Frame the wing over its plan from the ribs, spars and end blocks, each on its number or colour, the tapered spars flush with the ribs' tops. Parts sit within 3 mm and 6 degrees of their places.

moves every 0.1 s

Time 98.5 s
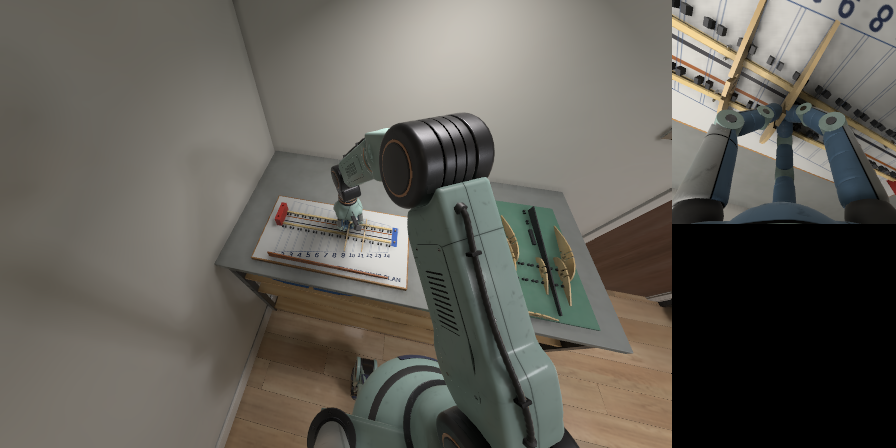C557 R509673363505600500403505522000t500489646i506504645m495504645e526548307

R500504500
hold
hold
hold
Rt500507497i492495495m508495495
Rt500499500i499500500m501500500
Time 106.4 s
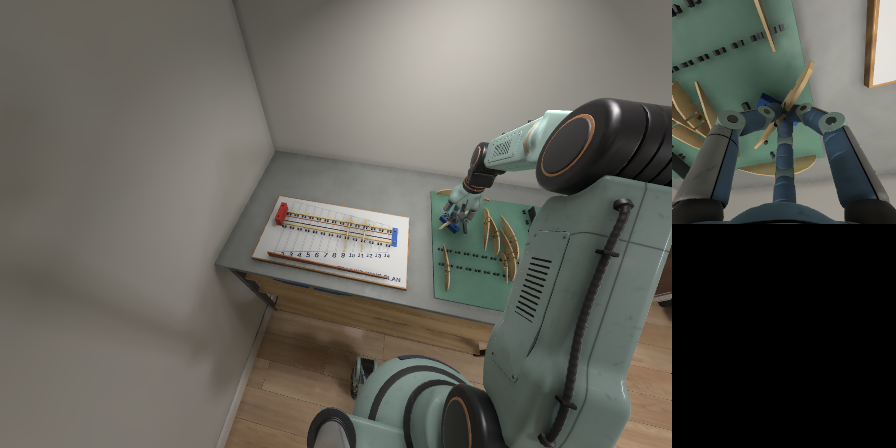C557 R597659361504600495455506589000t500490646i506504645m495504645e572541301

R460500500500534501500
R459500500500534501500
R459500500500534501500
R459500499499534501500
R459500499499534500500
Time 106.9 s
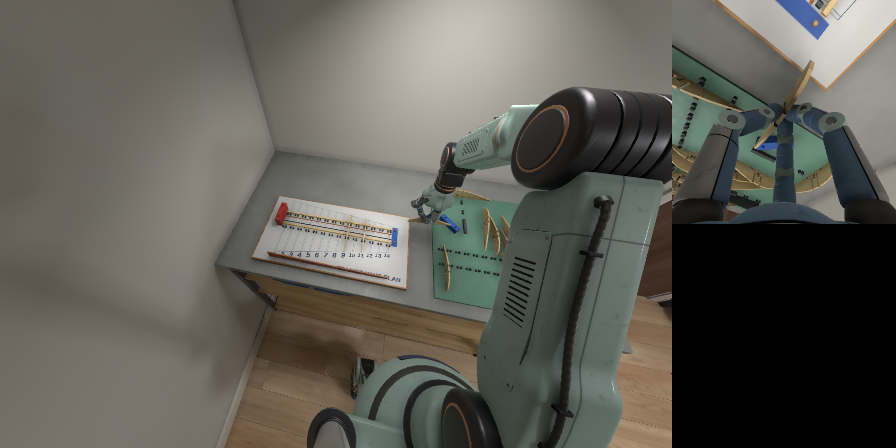C557 R574659361499600495517506598000t500490646i506504645m495504645e562538302

R460500499500534500500
R460500499500534500500
R460500500500534501500
R460500500500534501500
R459499500500534500500
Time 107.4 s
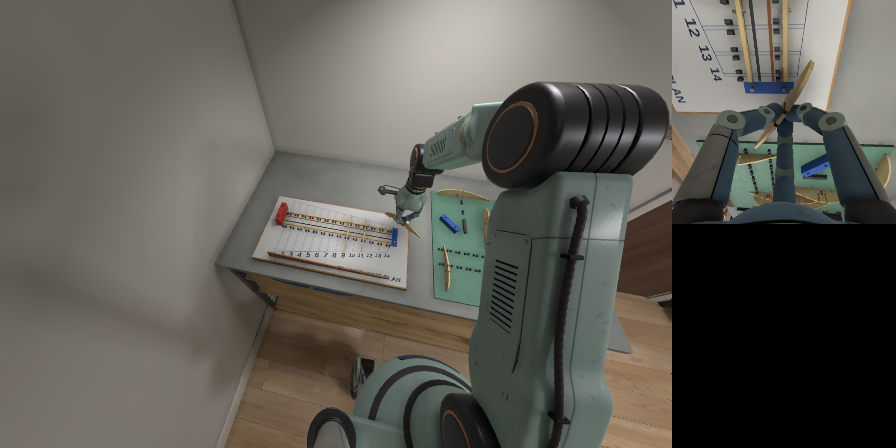C557 R554660361496600496568506573000t500490646i506504645m495504645e552536301

R459499499501534500500
R460500499501534500500
R459501499500535500500
R460501500500534500500
R462504499500532501500
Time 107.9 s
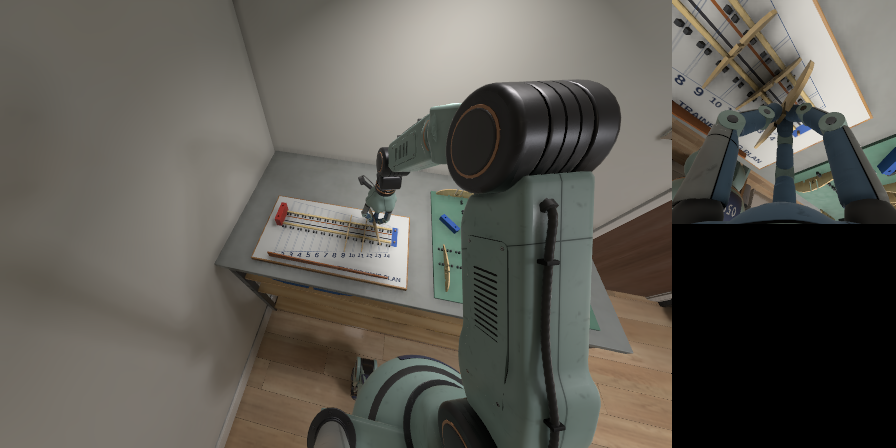C557 R529660361496600500599504510000t500490646i506504645m495504645e541536300

R466508499500528501500
R476513500500520500500
R488515500500511500500
R496511500
R499505500500502501500
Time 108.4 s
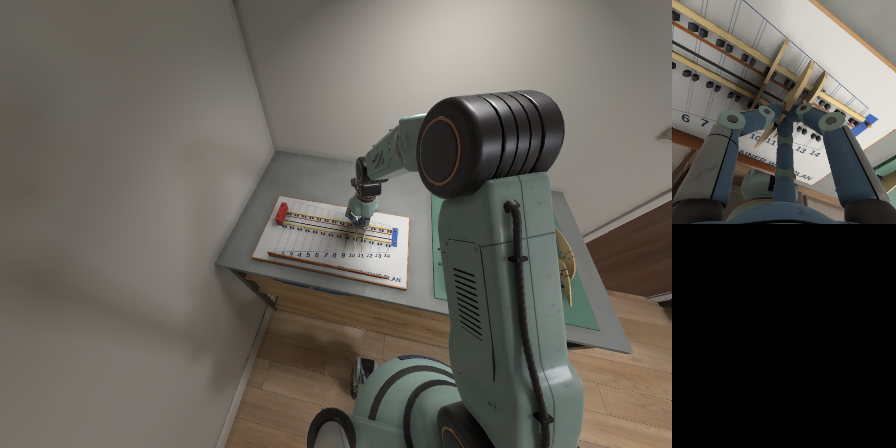C557 R518665361495600501598505479000t500490646i506504645m495504645e535539303

R499502500500501500500
hold
R500500500
hold
hold
R500506500
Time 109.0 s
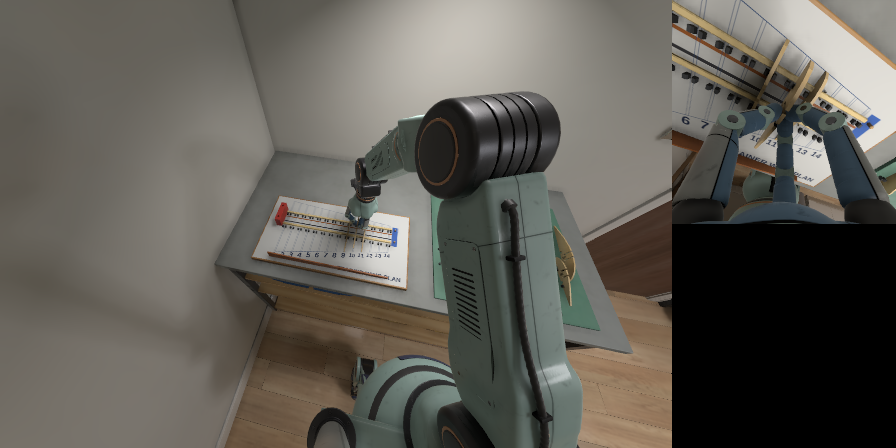C557 R518666361495600501597505478000t500490646i506504645m495504645e535540303

R500511500
R500511500500501499500
R500509500
R500508500500500500500
R500507500
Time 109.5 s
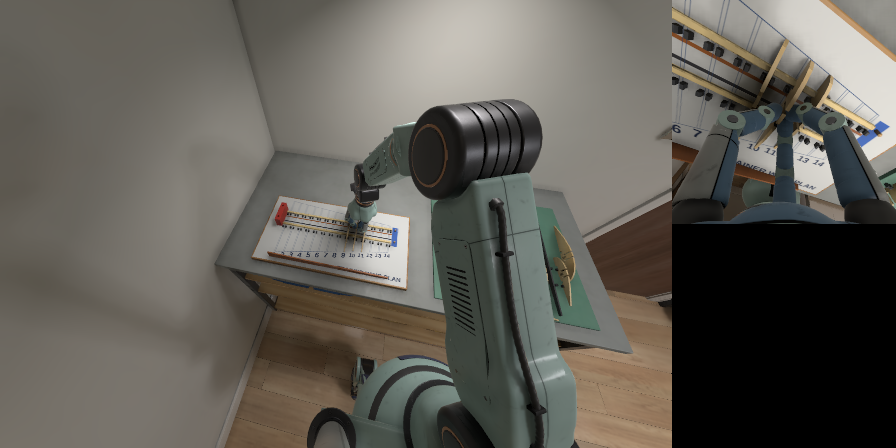C557 R518671361496600501597504478000t500490646i506504645m495504645e534543305

R500505500
R500504500
hold
R500501500
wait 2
Rt500508496i492495495m509494495
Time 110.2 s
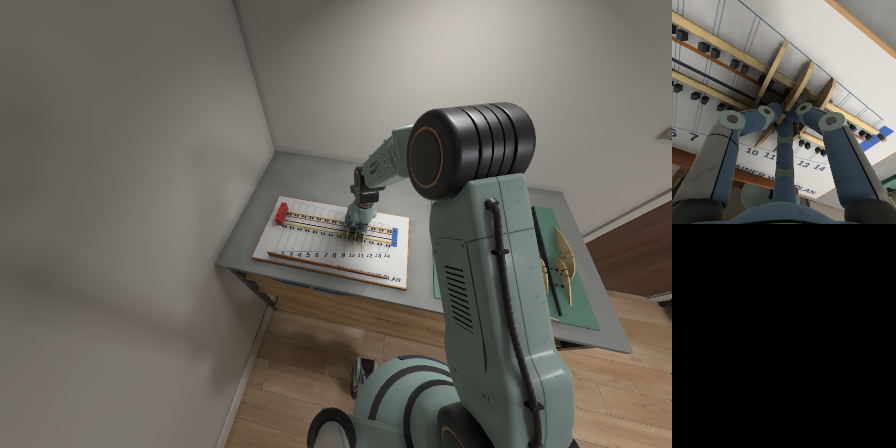C557 R518673361496600501597504478000t500490646i506504645m495504645e534544306

Rt500499500i499500500m501500500
Rt500498500i502501500m498501500
Rt500496500i503502500m496502500
hold
hold
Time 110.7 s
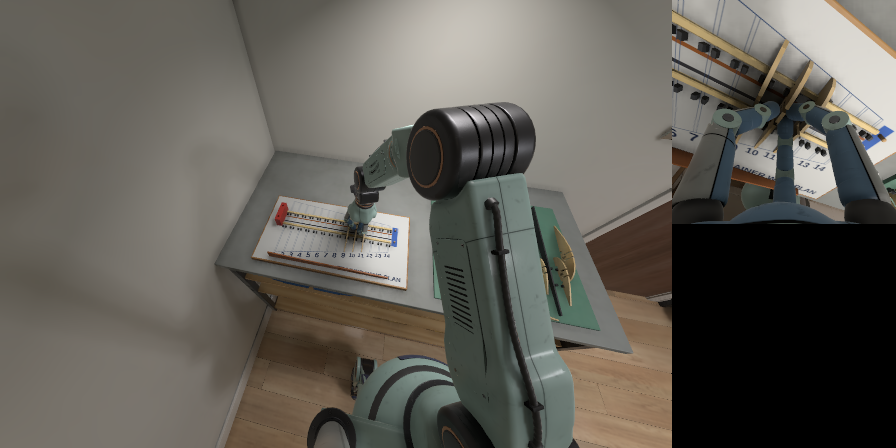C557 R518673361496600501597504478008t500485647i509506646m492506646e534544306

Rt500501500i502501500m497501500
Rt500501500i502501500m497501500
Rt500501500i503501501m497501501
Rt500499500m497500501
hold
hold
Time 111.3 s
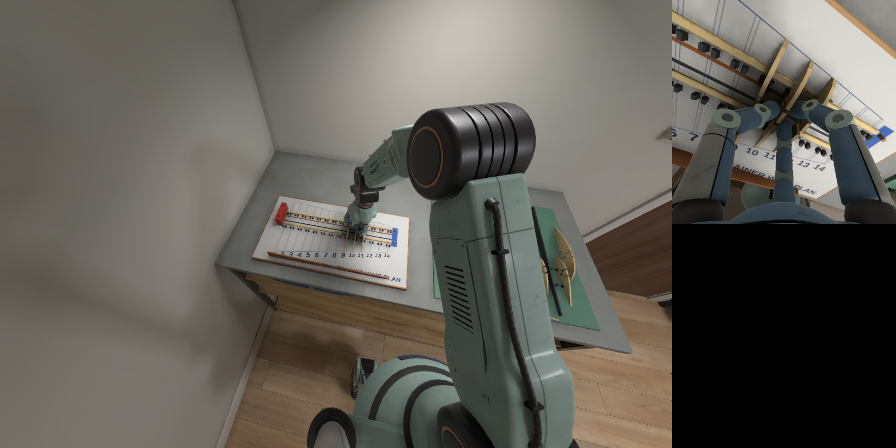C557 R518673361496600501597504478013t500485647i512508647m488507646e534544306

R500489500
R502477500
R516471499
R533473498t500497500i503501500m497502500
R550483497
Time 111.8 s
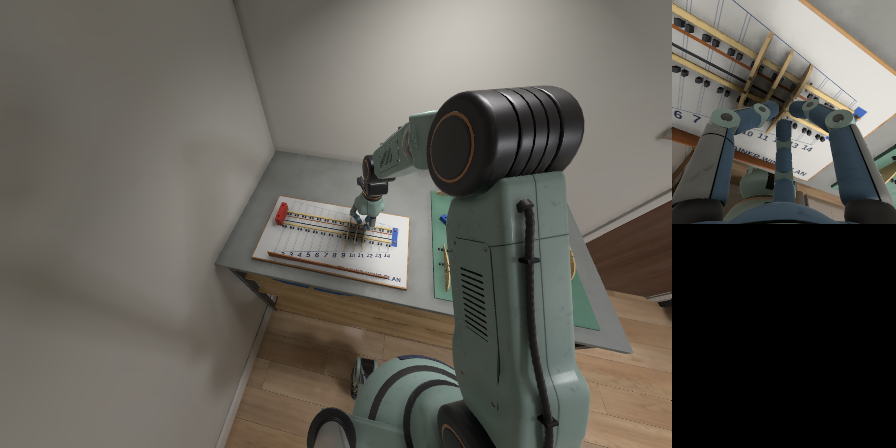C557 R525662361496600501597504478015t500484647i513508647m487507647e539537301

R562494497
R566500497
R567500497
R567500496
R567500496
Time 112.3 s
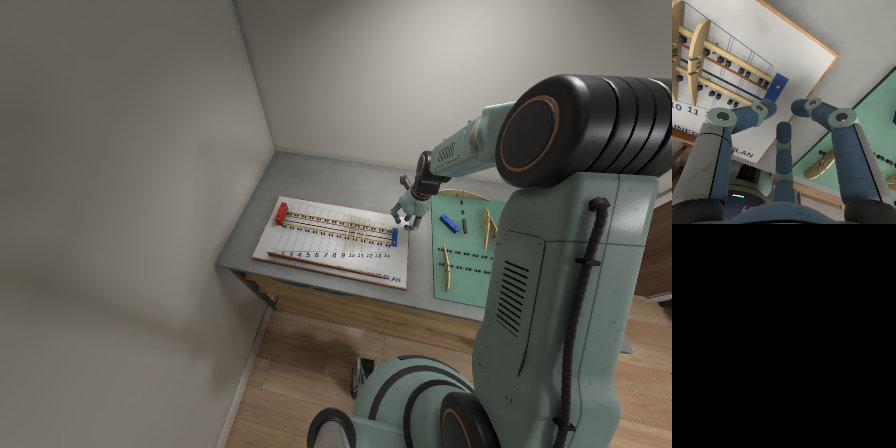C557 R561661358495600501597505478020t500482647i516509647m484509647e557534299

R567500497
R567500497500499500500
R567500497
R566500497
R566500497
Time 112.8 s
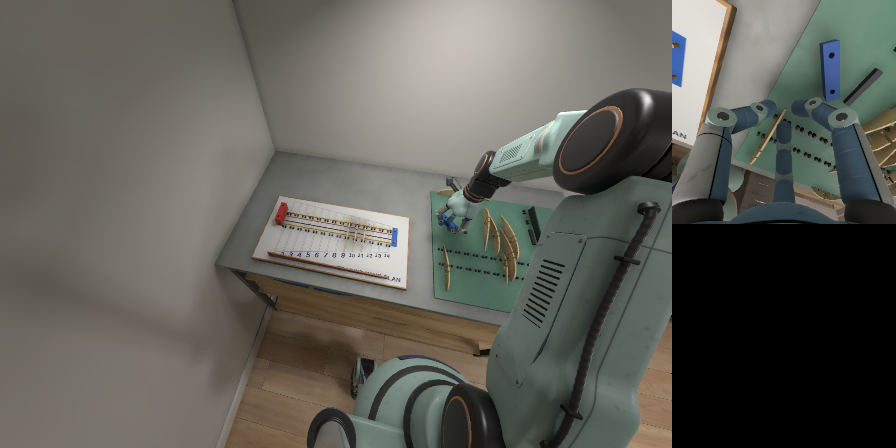C557 R597660356495600501597505478020t500482647i516509647m484509647e575538298

R567501496
R567500497
R566500497
R562503497
R555507497
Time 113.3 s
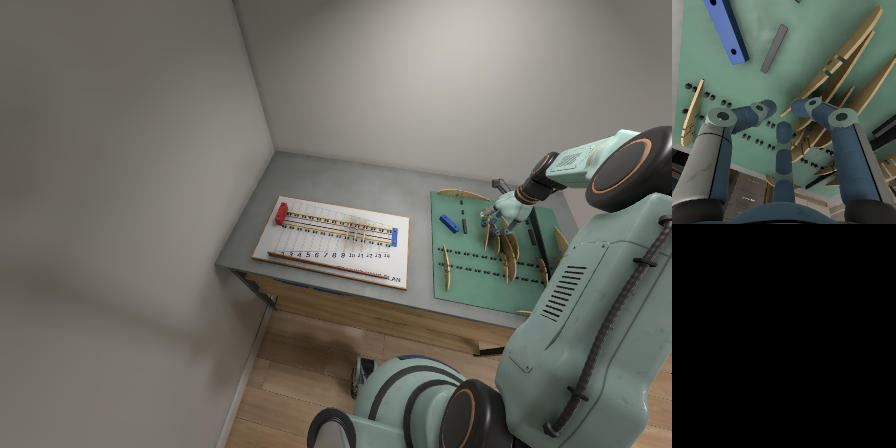C557 R633661354495600501597505478020t500482647i516509647m484509647e594549296

R539512498
R521515499
R508510500
hold
hold
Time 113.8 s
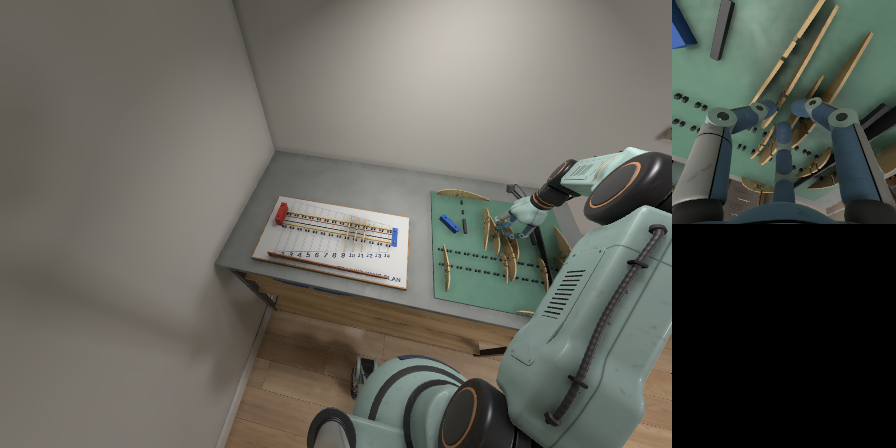C557 R645666353495600501598505478020t500482647i516509647m484509647e601556297

hold
R500507500
R500513500
R500514499
R500512500
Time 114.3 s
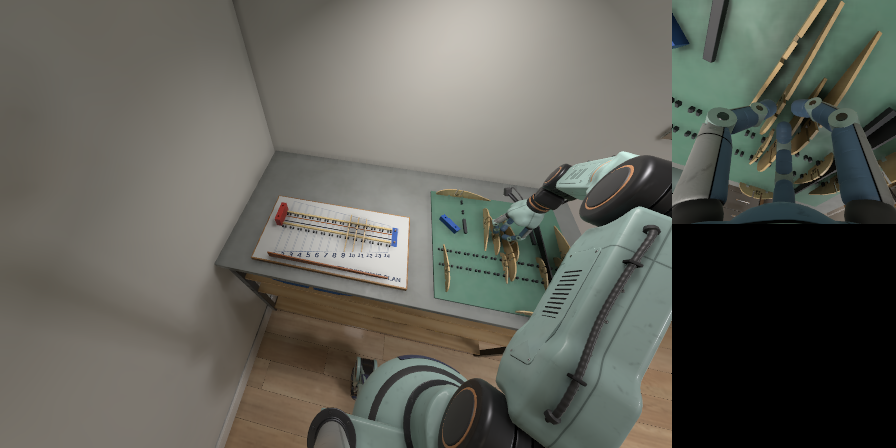C557 R645670353495600501598505478020t500482647i516509647m484509647e601559297

R500511500
R499511500
R500507500
R500502500
hold
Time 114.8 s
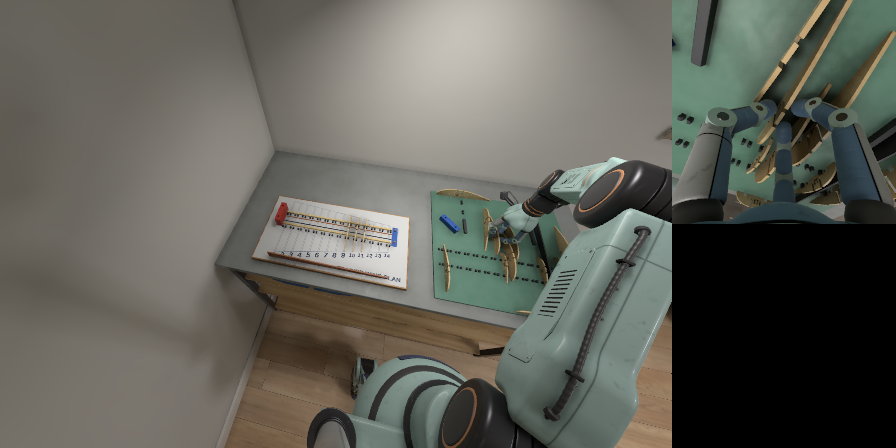C557 R645674353495600501598505478020t500482647i516509647m484509647e602561298

Rt500505500i495498500m504498500
hold
Rt500505500i495497500m504497500
Rt500505500i495497500m505497500
Rt500505500i495497500m505497500
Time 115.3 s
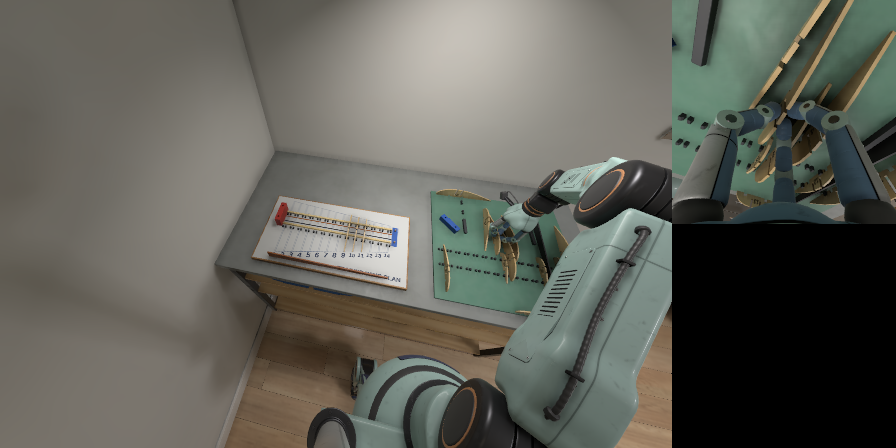C557 R645674353495600501598505478007t500488647i510506647m489506647e602561298

Rt500501500i495497500m505497500
Rt500502499i498498499m502499499
Rt500508496i492494494m508495495
Rt500514493i487491490m513491491
Rt500517490i483488487m517489487
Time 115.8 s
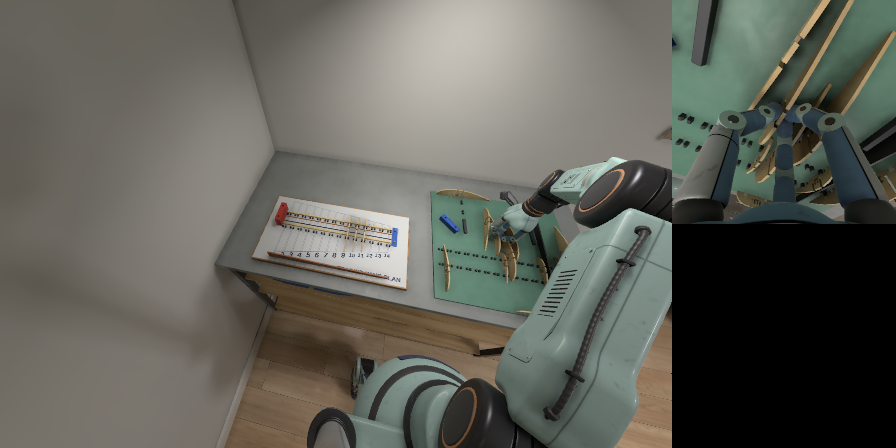C557 R645674353495600501598505478001t500490647i506505646m494505646e602561298

Ri485489489m515489489
Rt500516491
Ri485488489
Rm514488490
hold
R500498500
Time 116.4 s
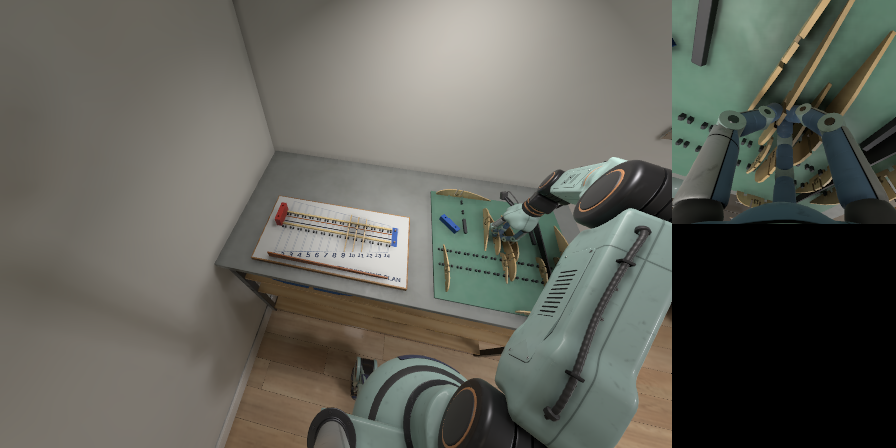C557 R645674353495600501598505478000t500490646i505505646m494505646e602561298

R500488500
R500477500
R497469500500499500500i486487489
R492467501500495500500
R473474502500484500500m513487489
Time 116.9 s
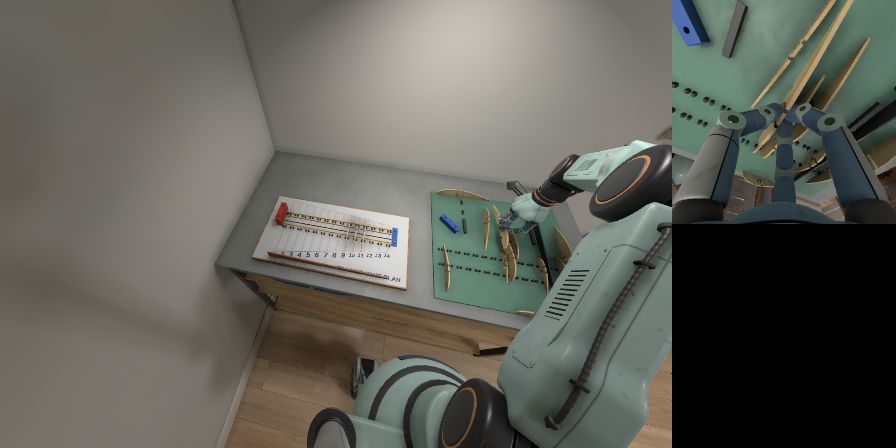C557 R642660353496600501599504485000t500490646i505504646m494504646e599553296

R454485504500474501500
R443493505500469501500
R440498506500466500500
R441500506500466500500i483489488m516490488
R440500505499465501500
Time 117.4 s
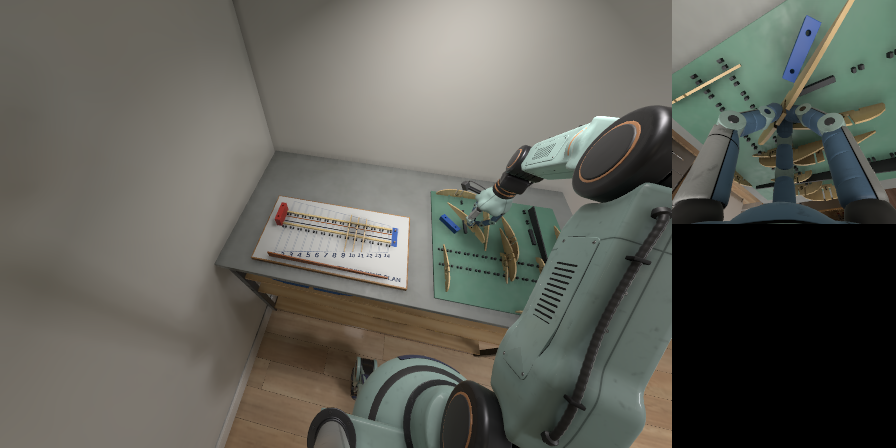C557 R611658356496600498590504544000t500490646i505504646m494505645e583542297

R439500505499465501500
R439500505500466500500
R441500505500467500500
R441500505500466501500
R440500505500466501500
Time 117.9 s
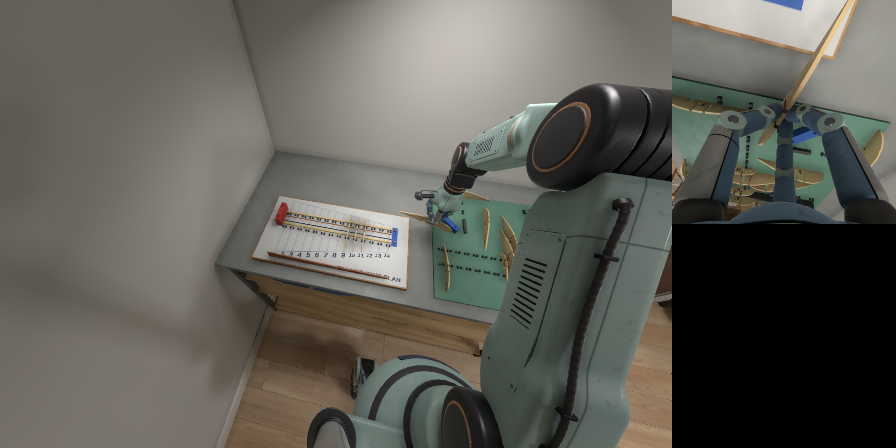C557 R578658359498600495544505590000t500490646i505505646m494505645e566537300

R440500505500466501500
R441500506500466501500
R440500505500466500500
R440500505500466500500
R440500505500466501500
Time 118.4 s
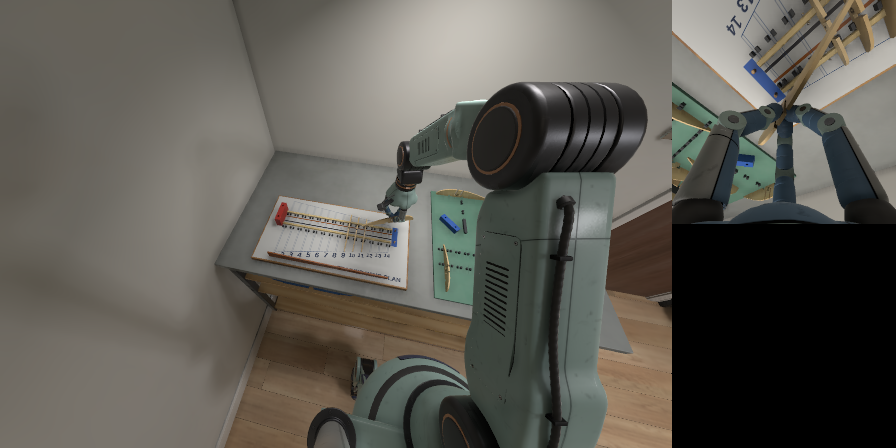C557 R545658363502600495481505598000t500490646i505505646m494505645e549536301

R440500505500466501500
R440500505500466500500
R440500505500466500500
R440500505500466501500
R441500505500466501500
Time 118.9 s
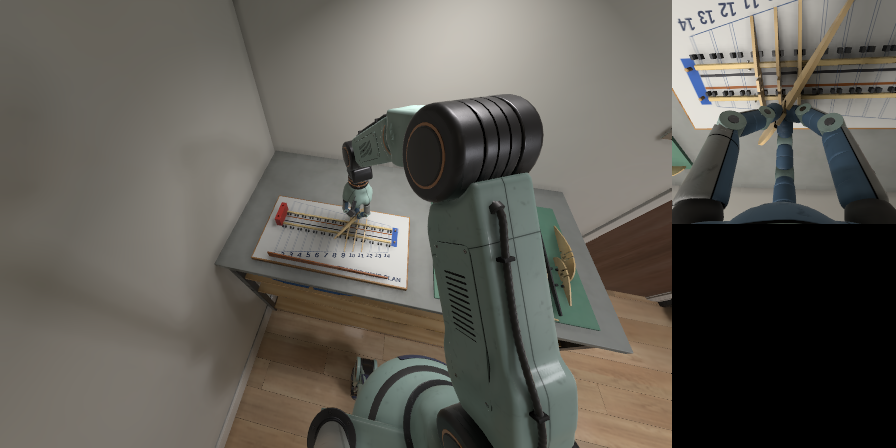C557 R512658366504600497425506566000t500490646i505505646m494505645e531541303

R441501505500466500500
R444503504500468500500
R450507504500472501500
R468513503500481501500
R485517501500491501500
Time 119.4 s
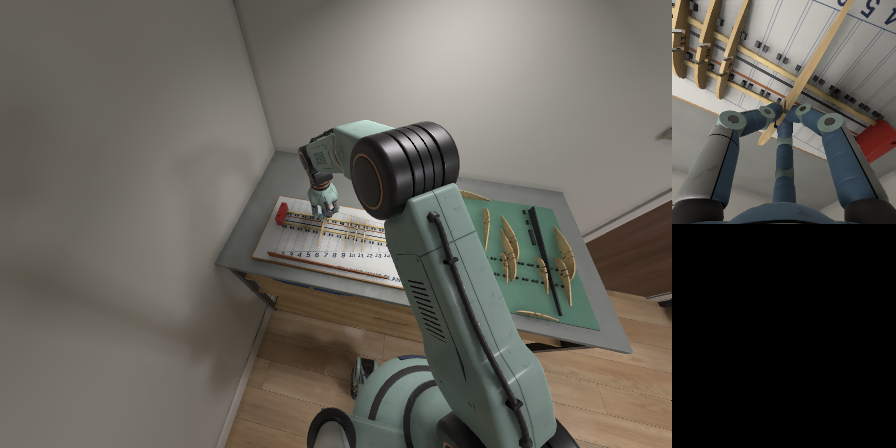C557 R488662368506600499403506523000t500490646i505505646m494505645e517550304

R495512501500497501500
R498505500
R500501500501500500500
R500500500
R500500500
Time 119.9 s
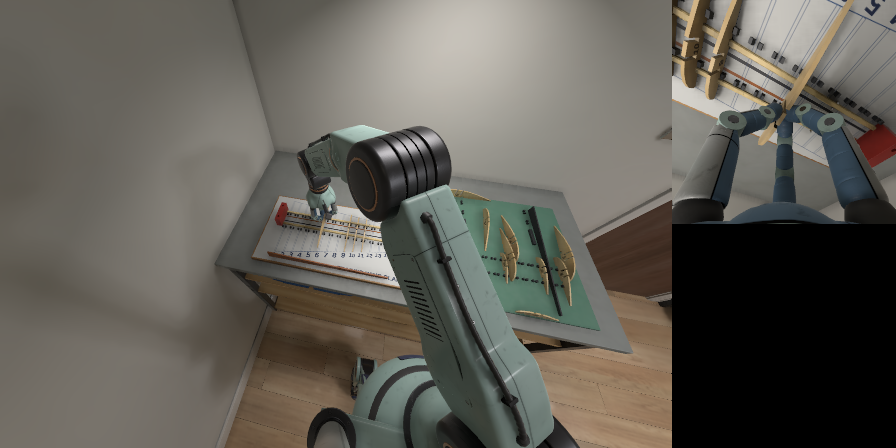C557 R487664368505600500403505522000t500490646i505505646m494505645e515552305

hold
R500501500
R501507500499500500500
R501513500499501499500
R500514500
R500510500500500500500
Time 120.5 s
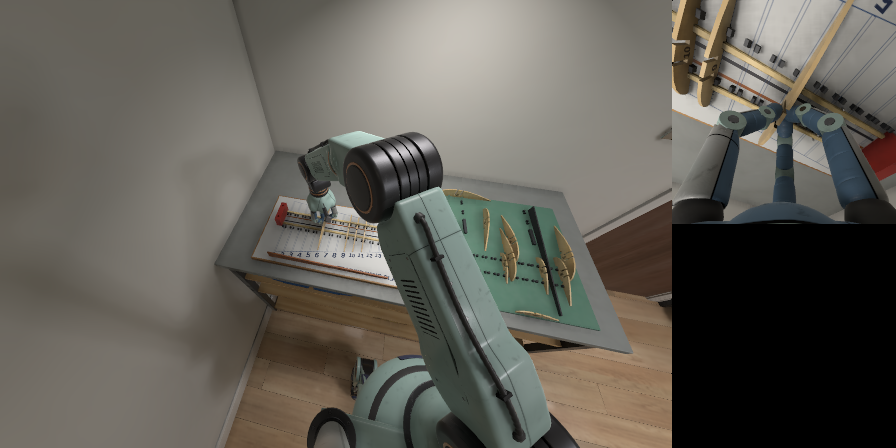C557 R487669368506600498403506522000t500490646i505505646m494505645e515555307

R500507500
R500507500
R500506500
R500504500
R500502500
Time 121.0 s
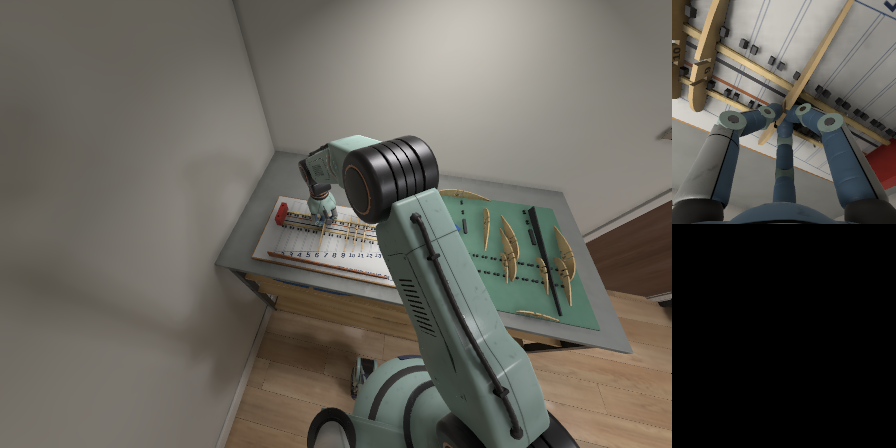C557 R487672368506600499403506522000t500490646i505505646m494505645e514557307

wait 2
Rt500508496i491494495m508494495
Rt500500501i499500500m501500500
Rt500498500i502501500m498501500
Rt500496500i503502500m497502500
Rt500494499i507503500m494503500
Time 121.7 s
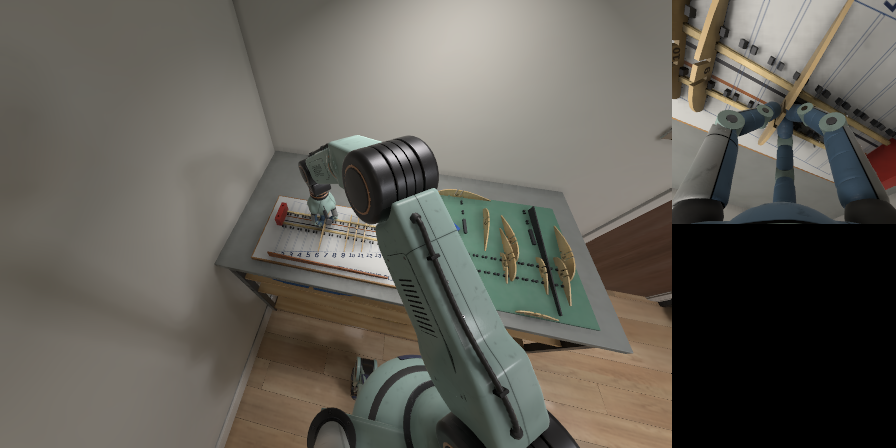C557 R487672368506600499403506522005t500487647i507506646m492506646e514557308

Rt500494499m494502500
Rt500498499i505502500
Ri503501500
Rt500501500
Rm499500501
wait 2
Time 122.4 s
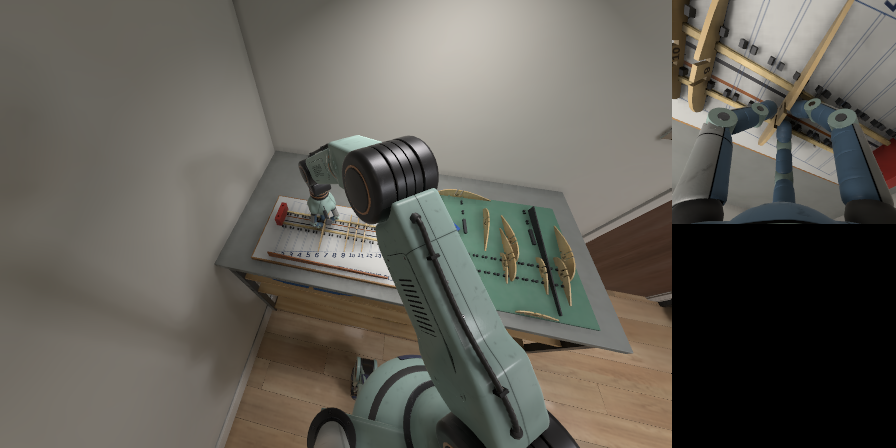C557 R487672368506600499403506522017t500483646i514509646m486508647e514557308

R500489500
R500478500
R501471500
R506470500t500499500i501500500m499501499
R525478501
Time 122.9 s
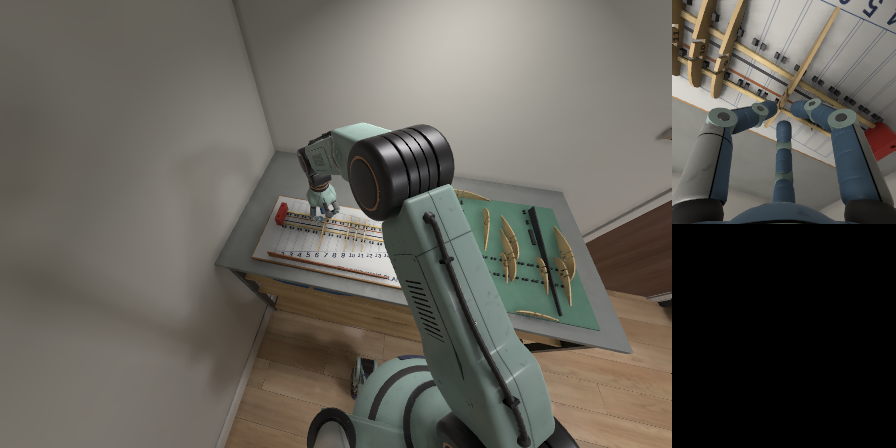C557 R488661369506600499403506522017t500483646i514509646m486508647e516550304

R546490501500501500500m499501500
R559497501
R564499501500501500500
R564500501499502500500
R565500501
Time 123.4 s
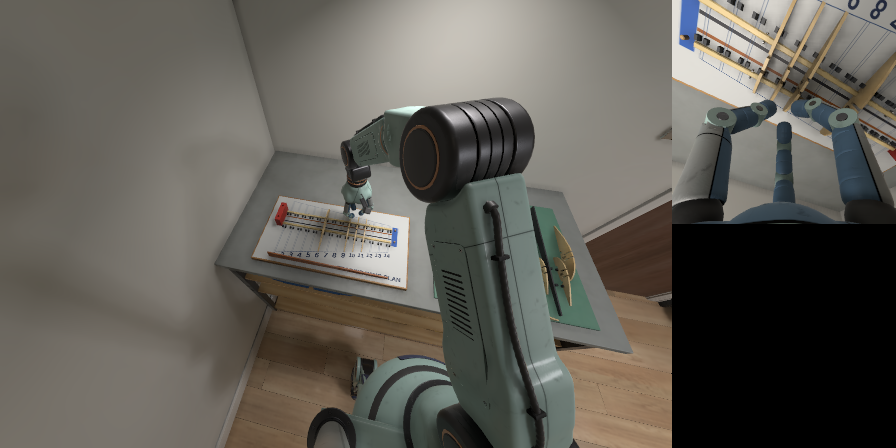C557 R519658369505600498403505524019t500482646i515509646m484509647e533541304

R564500501500501499500
R565499501
R564500501500501499500
R564501501500502499500
R565500501
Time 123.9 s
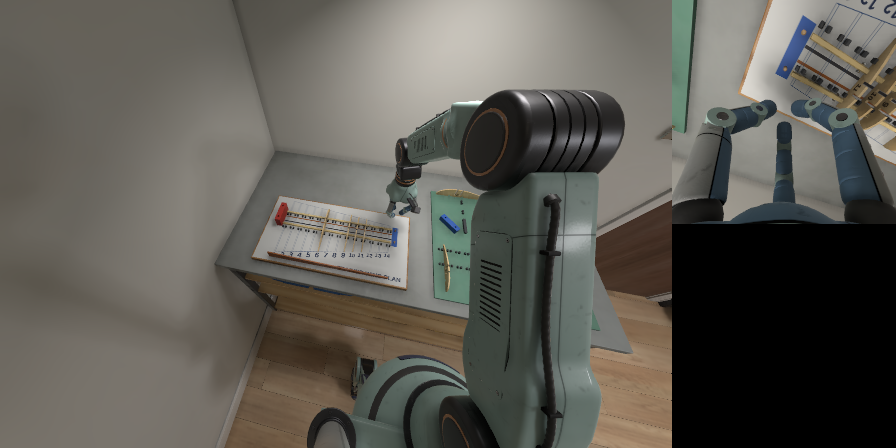C557 R554658368505600498404506527019t500482646i515509646m484509647e550539304

R564499501500501500500
R564500501500501500500
R564501501500501499500
R564500501500502499500
R564500501
